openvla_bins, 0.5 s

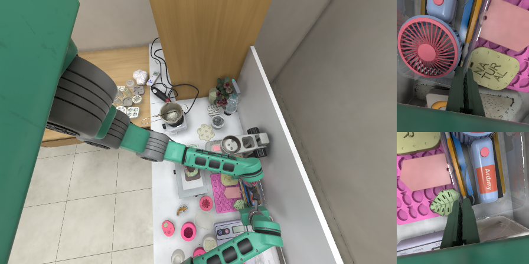R 240 369 695, 5 14 99, 99 -15 -3, 4. L 219 236 751, 8 39 92, -99 16 2, 3. Base. Camera 816, 0 -36 -93

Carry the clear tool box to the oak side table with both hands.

128 126 122 130 130 126 0 128 125 122 128 131 127 0 128 128 128
